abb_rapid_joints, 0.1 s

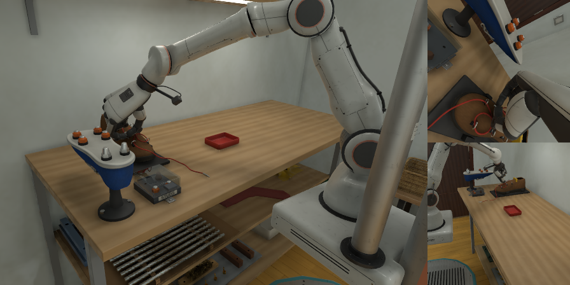R joints -35 25 90 13 35 -91, 630 430 88, 47 -13 -87, -1 99 -15, 0, tips 25 54 155, 26 76 156, 10 63 92, -15 60 82, -31 58 74. Torso joints 390. Base. Camera -268 726 445, 75 -55 -37, -58 -82 4
MoveAbsJ [-35.3,24.9,89.9,13.0,34.9,-91.0], vmax, fine, tool0;
g_MoveTo 0.0;
Set_thumb [24.5,53.6,154.6];
Set_index [26.5,75.6,155.7];
Set_middle [9.6,63.1,91.6];
Set_ring [-14.6,59.7,81.8];
Set_little [-31.0,58.1,73.9];
Set_torso [389.6];
Set_base [0.0,0.0,0.0];

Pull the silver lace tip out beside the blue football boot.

MoveAbsJ [-34.5,27.6,84.4,10.2,44.5,-89.3], vmax, fine, tool0;
Set_thumb [24.7,57.5,152.6];
Set_index [26.5,73.7,154.8];
Set_middle [9.5,62.6,92.1];
Set_ring [-14.8,60.0,81.7];
Set_little [-30.4,58.1,73.7];
Set_base [0.0,-0.1,0.0];
